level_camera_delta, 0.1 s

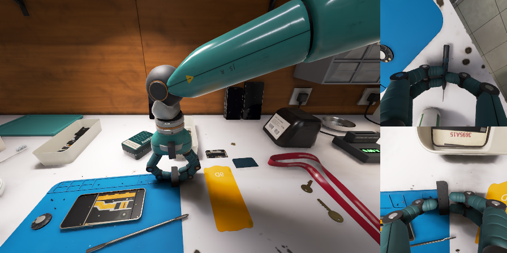R -39 292 261, 2 100 1, 99 -2 13, 19, tips 0 -19 130, 12 17 131, -12 17 131. L -376 291 95, 1 100 2, -64 2 -77, 2, tips 0 12 130, 12 -8 131, -12 -8 131. Base. Head -1 29. Camera 1047, 0 48 88, 100 0 0

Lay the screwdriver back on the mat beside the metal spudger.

R500498500500500500499t500500500i500500500m500500500 L500500500500500500498t500496497i500505497m500505497 B500500500 E500499
